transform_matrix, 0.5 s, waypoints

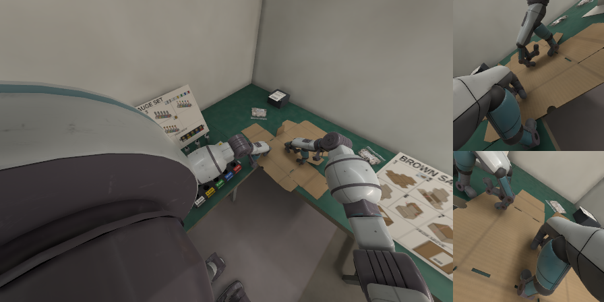R 726 180 806, 0 1 -100, 16 99 1, 32, tips 24 22 137, 24 95 138, 8 54 93. L 569 295 807, 16 -1 -99, -98 8 -17, 33, tips 24 -21 136, 24 -95 139, 8 -55 93. Base. Camera 108 55 1514, 40 46 -79, 75 -66 0
right matrix: -0.986 0.165 0.001 0.726 0.165 0.986 0.014 0.180 0.002 0.014 -1.000 0.806; gripper: 0.032; thumb: 0.024 0.022 0.137; index: 0.024 0.095 0.138; middle: 0.008 0.054 0.093
left matrix: -0.085 -0.983 0.165 0.569 -0.996 0.083 -0.014 0.295 0.000 -0.165 -0.986 0.807; gripper: 0.033; thumb: 0.024 -0.021 0.136; index: 0.024 -0.095 0.139; middle: 0.008 -0.055 0.093
base: 0.000 0.000 0.000

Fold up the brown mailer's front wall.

right matrix: -0.986 0.167 -0.004 0.726 0.167 0.986 0.002 0.178 0.004 0.001 -1.000 0.795; gripper: 0.039; thumb: 0.024 0.018 0.137; index: 0.023 0.100 0.140
left matrix: -0.085 -0.982 0.167 0.577 -0.996 0.083 -0.015 0.298 0.001 -0.168 -0.986 0.804; gripper: 0.032; thumb: 0.024 -0.022 0.136
